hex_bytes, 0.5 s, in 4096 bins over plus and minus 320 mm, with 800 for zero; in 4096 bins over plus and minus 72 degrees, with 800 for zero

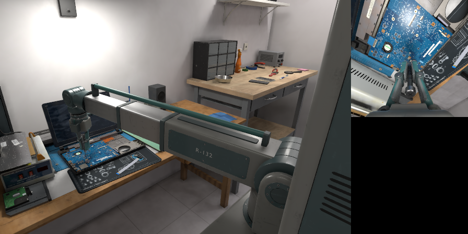R -390 491 852, 1 100 4, 98 0 -19, 10. Base. Camera 576, 0 38 92, 100 -1 0

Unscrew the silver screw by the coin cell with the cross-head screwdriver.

80A7E980082781251DFF2800800800
